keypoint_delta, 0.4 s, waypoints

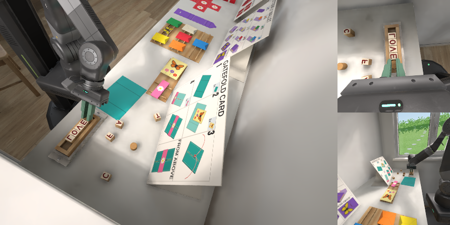R -209 562 299, -22 86 -46, -90 0 43, 12. Base. Camera 622, 13 85 51, 99 -15 0

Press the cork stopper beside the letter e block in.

R499512501499501499499501500
